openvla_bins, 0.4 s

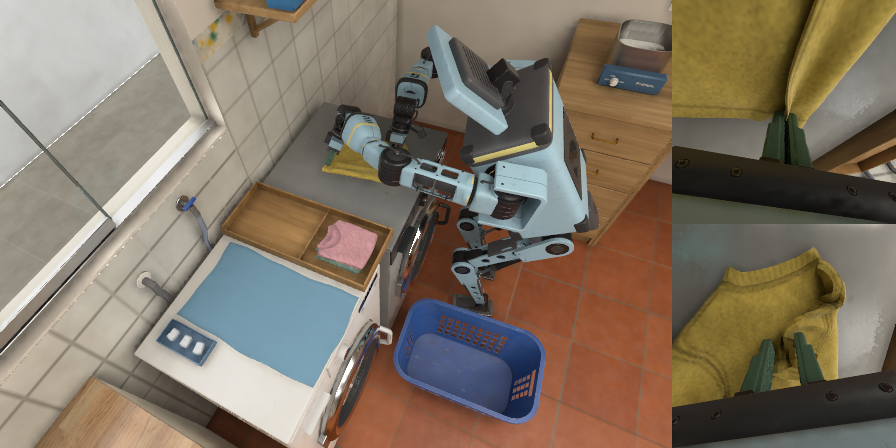R 217 -234 1542, -13 86 49, -30 44 -85, 24. L -29 -241 1577, -35 70 62, -19 60 -78, 3. Base. Camera 2023, -10 -57 -82

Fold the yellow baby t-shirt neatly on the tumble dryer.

130 118 135 128 128 128 57 128 128 128 128 128 128 7 128 128 128
